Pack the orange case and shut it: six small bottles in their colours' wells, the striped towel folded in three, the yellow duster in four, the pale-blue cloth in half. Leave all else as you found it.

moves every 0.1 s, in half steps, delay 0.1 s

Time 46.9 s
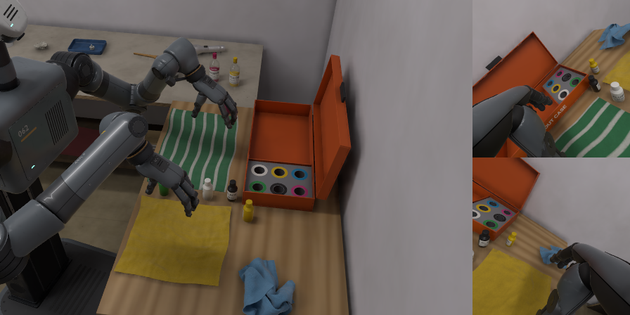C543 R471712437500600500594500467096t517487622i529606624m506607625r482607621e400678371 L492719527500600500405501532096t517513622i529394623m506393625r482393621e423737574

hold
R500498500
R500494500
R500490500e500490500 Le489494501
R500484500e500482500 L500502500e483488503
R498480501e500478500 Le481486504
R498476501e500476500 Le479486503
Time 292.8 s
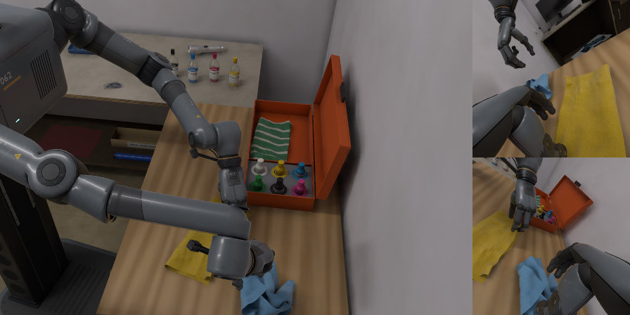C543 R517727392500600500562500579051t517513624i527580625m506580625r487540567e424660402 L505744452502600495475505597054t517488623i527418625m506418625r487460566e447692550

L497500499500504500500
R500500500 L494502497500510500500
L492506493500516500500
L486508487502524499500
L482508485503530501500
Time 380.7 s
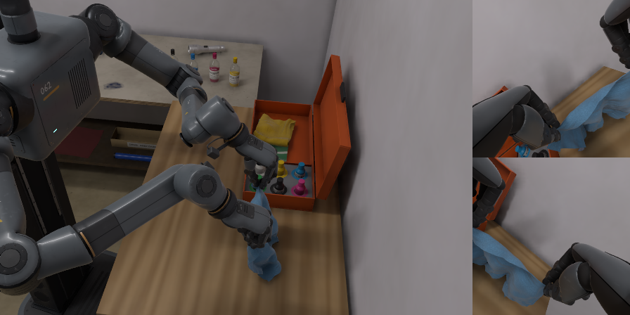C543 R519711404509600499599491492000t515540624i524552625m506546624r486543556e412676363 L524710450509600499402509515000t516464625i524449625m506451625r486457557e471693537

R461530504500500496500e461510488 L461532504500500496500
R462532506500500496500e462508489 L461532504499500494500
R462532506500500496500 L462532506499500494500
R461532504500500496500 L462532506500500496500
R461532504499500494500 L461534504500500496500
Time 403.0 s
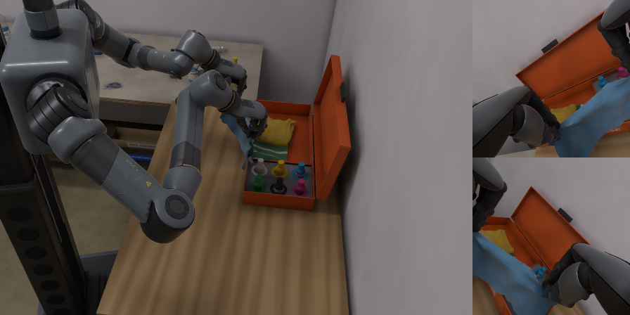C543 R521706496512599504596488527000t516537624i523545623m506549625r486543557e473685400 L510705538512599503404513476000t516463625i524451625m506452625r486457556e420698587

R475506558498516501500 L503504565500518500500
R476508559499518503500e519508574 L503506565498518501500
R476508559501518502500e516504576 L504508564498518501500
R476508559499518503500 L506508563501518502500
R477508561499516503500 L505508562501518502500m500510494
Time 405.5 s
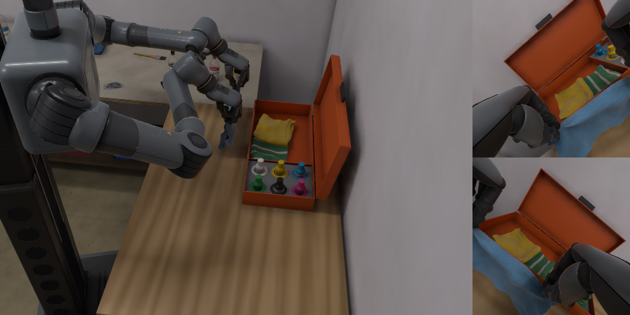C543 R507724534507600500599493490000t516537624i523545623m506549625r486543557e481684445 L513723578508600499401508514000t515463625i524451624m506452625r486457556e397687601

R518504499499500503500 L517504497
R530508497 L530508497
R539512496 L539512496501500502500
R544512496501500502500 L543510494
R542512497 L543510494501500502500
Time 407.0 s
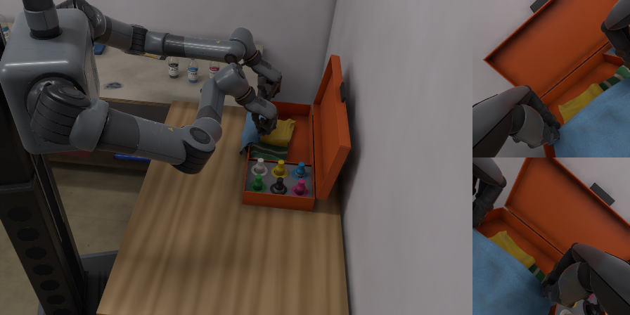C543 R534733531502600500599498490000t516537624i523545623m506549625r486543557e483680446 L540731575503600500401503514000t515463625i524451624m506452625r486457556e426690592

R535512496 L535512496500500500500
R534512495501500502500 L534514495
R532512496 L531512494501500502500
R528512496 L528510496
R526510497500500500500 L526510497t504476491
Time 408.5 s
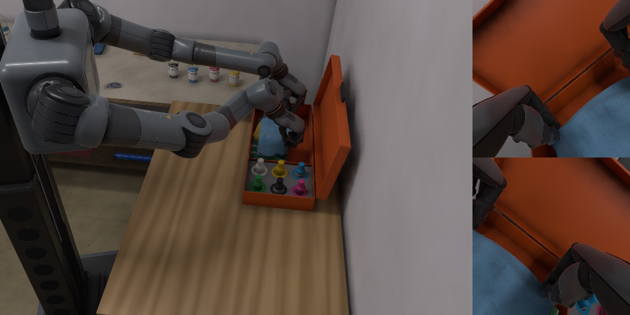C543 R557744528500600500599500489000t516537624i523545623m506549625r486543557e480678457 L562742572500600500401500514000t515462625i524451624m506452625r486457556e449685575

R512516500 L511516499
R512518498 L511518499
R511518499 L512516498
R508514498e495496516 L510514497
R506508499e500492512 L506508499
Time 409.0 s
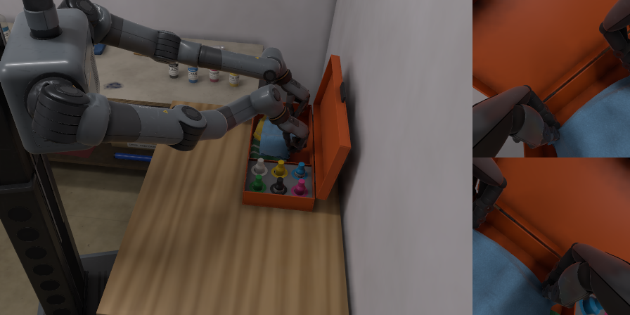C543 R560748528500600500599500490000t516537624i523545623m506549625r486543557e477678463 L565746572500600500401500514000t515462625i524451624m506452625r486457556e454684570

L503506501500498500500
R500500500
hold
R500500500
hold
hold
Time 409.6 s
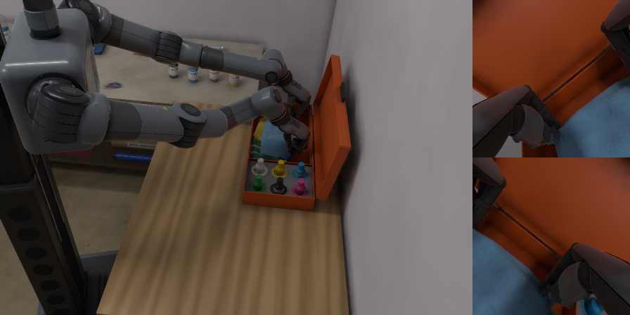C543 R561749527500600500599500489000t516537624i523545623m506549625r486543557e477677464 L566748572500600500401500514000t515462625i524451624m506452625r486457556e455683568

Rm500489494
Rt502515494i500499499m500495496r500499502 Lt503484494i500505498m500503497r500501502
Rt501501498i501510502m500507499r500498506 Lt502498498i501493501m500492499r500503506
R500502500t501492500i502517502m500515500r500499507 Lt502508499i501486501m500484500r500501507
Rt501489500i502516501m500515500r500500507 Lt502510499i502483500m500484500r500500507
Rt500490501i501512500r500499505 Lt501510500i501486498r500500505
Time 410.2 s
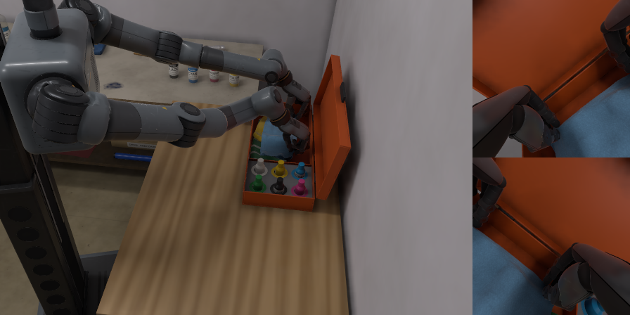C543 R561749527500600500599500489008t517534623i524558625m506559625r487541563e477677465 L566748572500600500401500514007t517465623i524443626m506441624r487459562e455683568

Rt500496500m500504500r500499503 Lt500505500i501493499m500496500
Ri500502500 Li500498500r500501502
hold
Re506494494 L499500498i500501500
R497500499 L497500499t500499500
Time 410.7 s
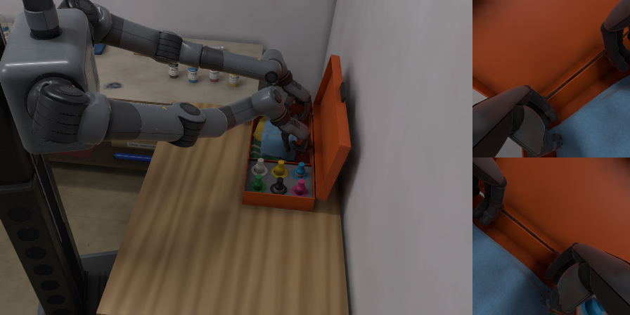C543 R561749528500600500599500489021t517528623i525566625m506566625r487540567e476677465 L566748572500600500401500514022t517473623i525434624m506434624r487460567e455683568

hold
hold
R497492499 L497492499
R497482499 L496482500
R497476499 L496478500
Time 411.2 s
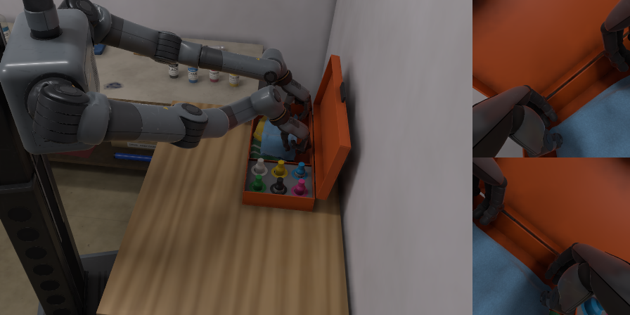C543 R560748527500600500599500489021t517528623i525565625m506566625r487540567e478676463 L566747572500600500401500514021t517472623i525434624m506434624r487460567e454684569

R496476500 L497476499
R493474499 L494474501
R489472501 L489472501
R481468504e517484474 L480468502
R474464503 L474464503
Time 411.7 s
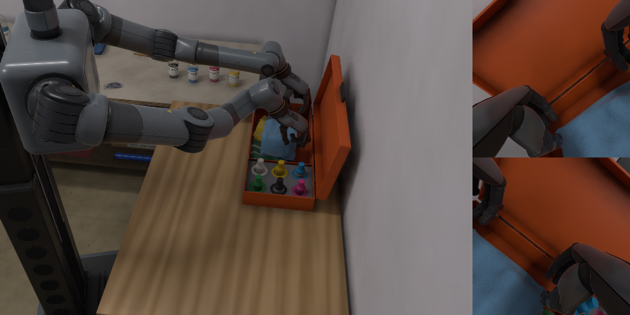C543 R558741528500600500599500489021t517528623i525565625m506566625r487540567e482674457 L564740572500600500401500514021t517472623i525434624m506434624r487460567e451684574

R470462501 L471464502
R471466502 L473464501
R478472501 L479472503
R485480502 L485480502
R493490499 L493490499
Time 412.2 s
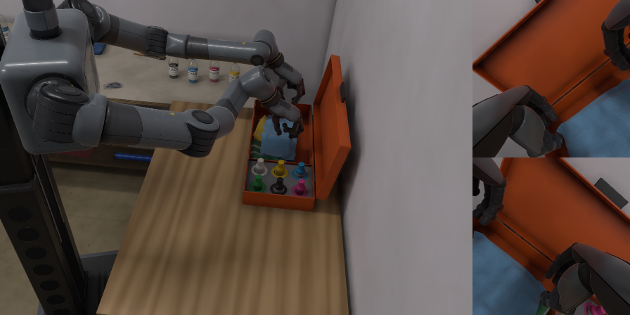C543 R551732528500600500599500489021t517528623i525565625m506566625r487540567e485671450 L557731573500600500401500513021t517472623i525434624m506434624r487460567e444686581

L498496501
R500500500
hold
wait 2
R493490492499498498500t500494500i501506500m500505500 L497486495498500497500t500507500i501494500m500494500
R486480480t500489500i501511500m500511500 L496472489499500494500t500512500i501488500m500488500
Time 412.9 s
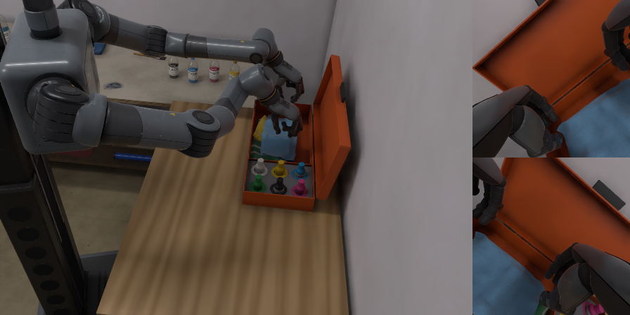C543 R551732529500600500599500489021t517528623i525565625m506566625r487540567e486671450 L556730573500600500401500513021t517472623i525434624m506434624r487460567e443686582

R481470467500496496500t500484500i501516500m500515500 L490454483499500489500t500515500i501486500m500486500e480498521
R477462460501494493500t500484500i501515500m500515500 L489442476499500487500
R474458455501494493500m500510500 L488436475498498485500
R474462455500494496500 L490440474498498485500
R478464453499492494500e506486437 L492442470498500485500
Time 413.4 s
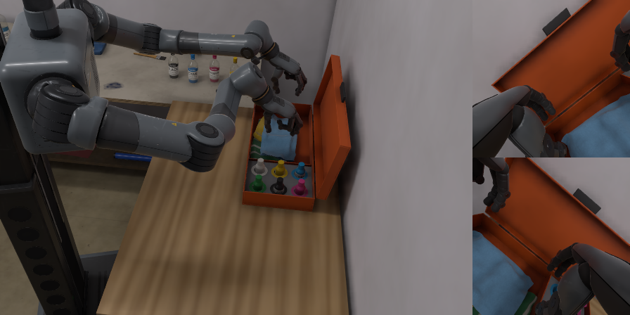C543 R547724521505600500600495493056t517511624i527583625m506583625r487540567e489670435 L555719569509600499401509513050t517487623i527420624m506420624r487460567e438686587

R480468449499492494500e504480434 L496444468498500485500
R483472438501488493500 L498452469498500485500
R486476430502484492500 L498462469498500488500
R491480423502482492500 L500468468498500488500
R494486421503482489500 L503470469499500487500
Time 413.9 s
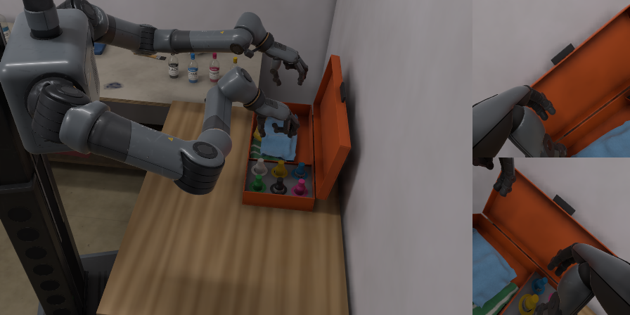C543 R541715505512599502599488504062t517507623i527586625m506586625r487540567e488666414 L554704560524597497404524512052t517488623i527419624m506419624r487460567e435688588

R494490421503482489500 L505472468498500488500
R495490422504482491500e457472405 L506472467498500488500
R495488422504480491500 L506474467498500488500
R494490421503482489500 L505474465500500488500
R494492421501482490500 L505474465500500488500
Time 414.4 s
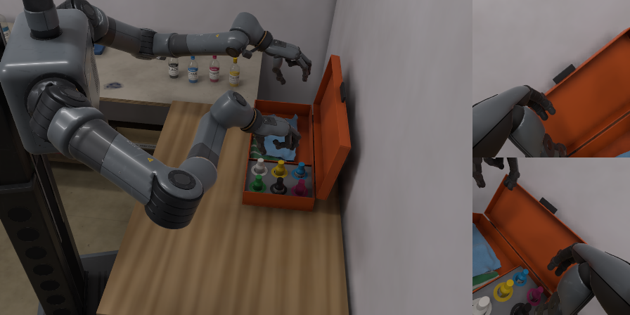C543 R540712486521598507596478519062t517507623i527586625m506586625r487540567e477661388 L555696552535594496407535511052t517488623i527419624m506419624r487460567e435690585

R497490421504482491500 L505474465498500488500
R497490421504482491500 L507474464498500488500
R497490421504482491500 L506476467499500487500
R494490421503482489500 L506474467499500487500
R496490420503482489500 L506476467498500488500
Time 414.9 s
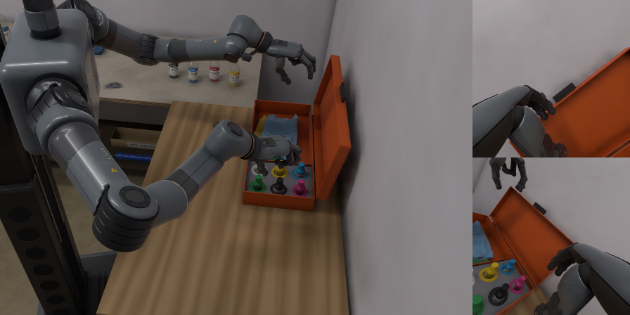C543 R538709462529595514587468536062t517507623i527586625m506586625r487540567e459651370 L557688541546588494412547511052t517488623i527419624m506419624r487460567e438693581

R497490421506482490500 L507474464498500488500
R497490426506482490500 L506476467499500489500
R495494438502484492500 L505480472500500491500
R497496454502488495500 L504486482501500493500
R500498475 L501492490500500496500
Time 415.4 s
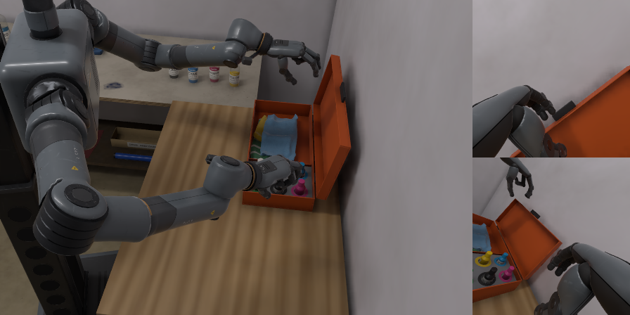C543 R537706442535591522577458549062t517507623i527586625m506586625r487540567e442642362 L559682532555583493418556510052t517488623i527419624m506419624r487460567e440695576

hold
hold
L501502502
L503500501t500496500i500503500m500503500
L511500499t500495500i500505500m500505500
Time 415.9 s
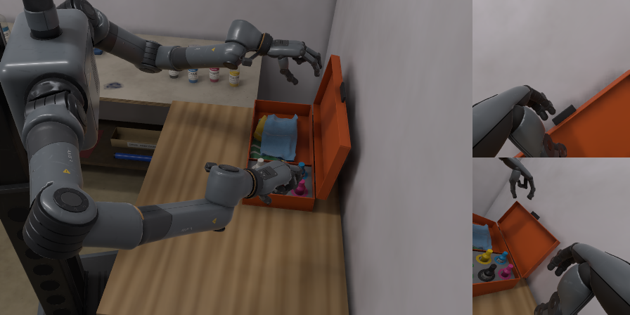C543 R537705439535591524575458551062t517507623i527586625m506586625r487540567e439643361 L559681531557582493419557510052t517488623i527419624m506419624r487460567e440695575

L521502497501500502500t500499500i500501500m500501500
R500500500 L535504494500500504500t500494500i500502500m500502500r500500499
L546504492500500504500t500499500m500502500r500499500
L549506493500500504500t500496500i500502500
L549506493500500504500t500489499i499506500m500506499r500500498
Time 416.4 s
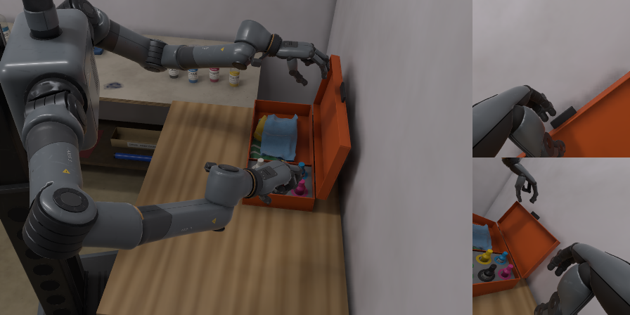C543 R537705439535590524575457551062t517507623i527586625m506586625r487540567e439643361 L567682530555583493417555510042t517482623i526423624m506423624r487460566e446692572

L544506493t500497500i500502500m500501500r500501500
L539506496499500503500t500503500i500499500m500499500
L532506496499500503500r500500501
L530508497501500502500
L528510496501500502500
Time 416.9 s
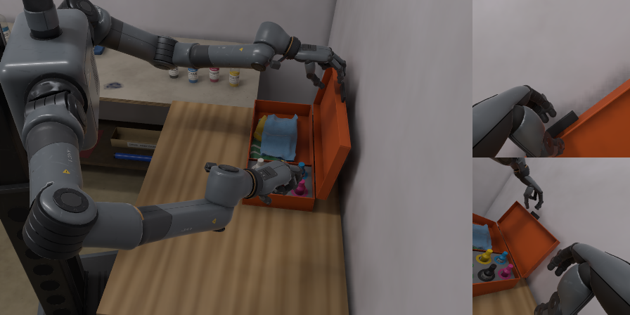C543 R537706439535590524575457551062t517507623i527586625m506586625r487540567e439643361 L578683528552585493415552510039t517481623i526425625m506425624r487460567e454686566

L526508497501500502500
L521508497501500502500
L517504497
hold
hold
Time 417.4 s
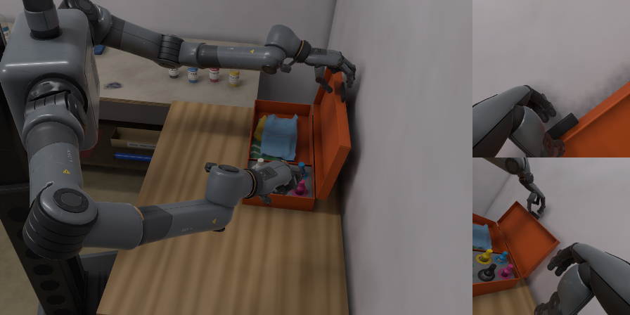C543 R537706439535590524575457551062t517507623i527586625m506586625r487540567e439643361 L584686527550586494414550511041t517482623i526424625m506424624r487460567e459683562

hold
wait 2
L500502500
hold
L498500501498500501500
hold
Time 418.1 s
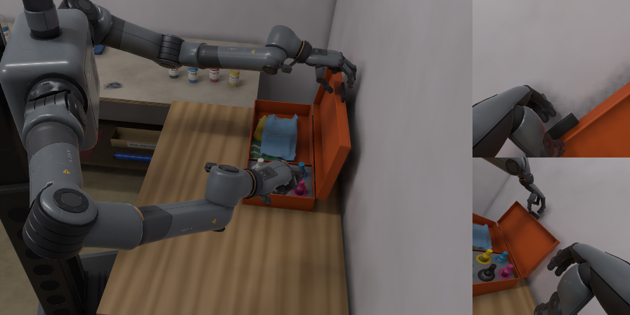C543 R537706439535590524575457551062t517507623i527586625m506586625r487540567e439643361 L585686527550586494414550511041t517482623i526424625m506424624r487460567e459683562

hold
L500504500
L502508499
L502510499
L502512499
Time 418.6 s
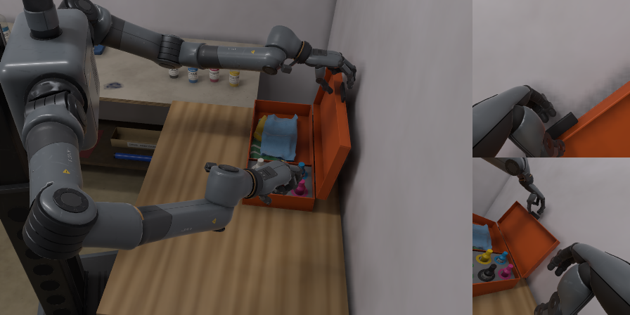C543 R537706439535590524575457551062t517507623i527586625m506586625r487540567e439643361 L585687527550587493414550510041t517482623i526424625m506424624r487460567e458683562

L500516500
L499516498
L499516498
L497516499
L498512501
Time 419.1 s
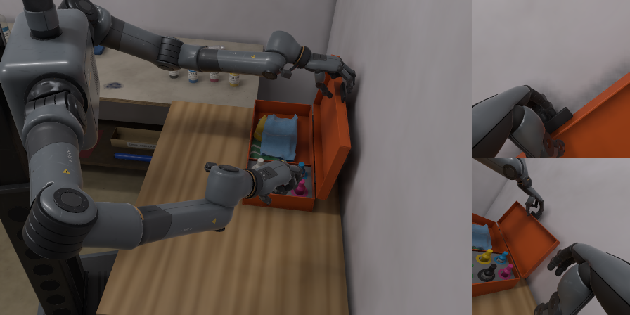C543 R537705439535590524575457551062t517507623i527586625m506586625r487540567e439643361 L585691527550586493414550510041t517482623i526424625m506424624r487460567e458684561

L500508500
L500504500
hold
hold
L494498501502500503500
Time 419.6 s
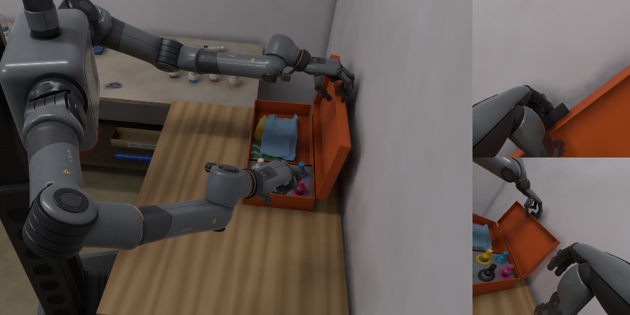C543 R537706439535590524575457551062t517507623i527586625m506586625r487540567e439643361 L585693527550586493414550510041t517482623i526424625m506424624r487460567e457685561

L488496502501500506500e499492514
L485494502500500509500
L483492503502500512500
L480490502502500515500i500501500
L480490502501500513500
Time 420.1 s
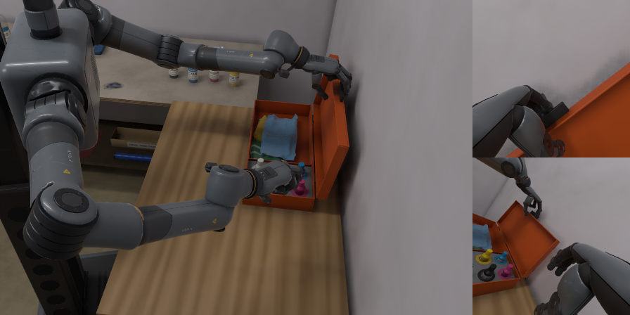C543 R537706439535591524575457551062t517507623i527586625m506586625r487540567e439643361 L582692528544590495411544511042t517482623i526423625m506424624r487460567e457683563

L480490502501500513500m500501500
L480490502501500513500i500502500
L483490503502500515500
L483490503503500514500
L482492501502500512500
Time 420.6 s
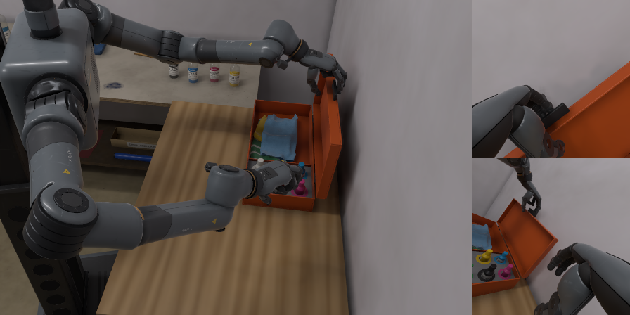C543 R537706439535591524575457551062t517507623i527586625m506586625r487540567e439643361 L577690528531595496406532511042t517482623i526424625m506423625r487460567e459680565

L480492502501500513500
L480492502501500513500m500502500
L482492501501500513500i500502500
L485494502501500511500
L489496501502500508500
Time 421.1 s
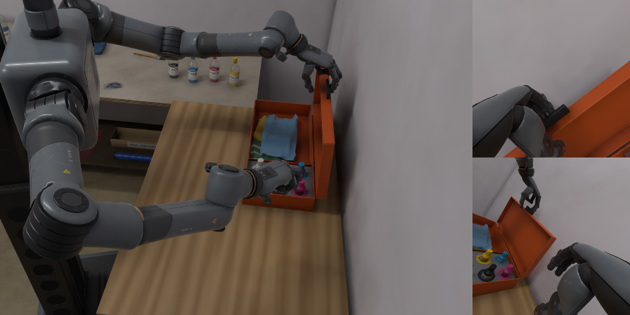C543 R537706439535591524575457551062t517507623i527586625m506586625r487540567e439643361 L572689529519598497403520512042t517482623i526424625m506424625r487460567e460677565

hold
L498498501
hold
hold
L498496501t500495500
Lt500489500i500501500
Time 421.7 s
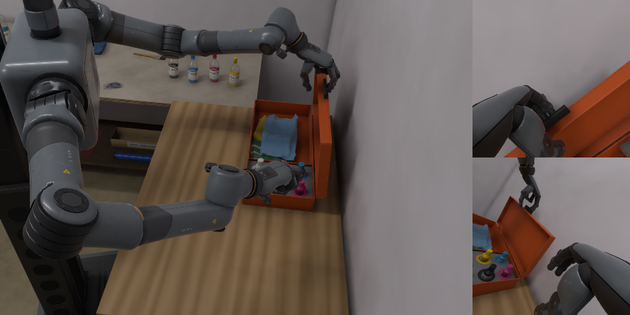C543 R537706439535591524575457551062t517507623i527586625m506586625r487540567e439643361 L570688529516599498402516512041t517482623i526425625m506425625r487460567e460676565

L496496500499500498500t500498500i500502500m500502500
L493498499t500495499i500505499m500505499r500500498
L491500500501500497500t501491497i499509498m500508497r500500497
L489500501500500496500t501486496i499510498m500509497r500500497
L487500501499500494500r500500497
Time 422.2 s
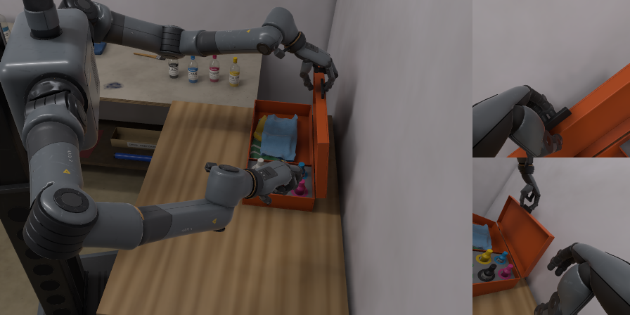C543 R537706439535591524575457551062t517507623i527586625m506586625r487540567e439643361 L569688529518598498402518512024t517470622i526430624m506430623r487460564e460677566

L483502503498500492500t501491498i499508499m500507499r500500497
L477502504499500489500t501494499i499507499m500506499r500500497
L471504505500500488500t500495499m500506499r500500497
L466508505499500487500t500495499i500506499m500505499r500500497
L462510506497500483500t500494499m500505500
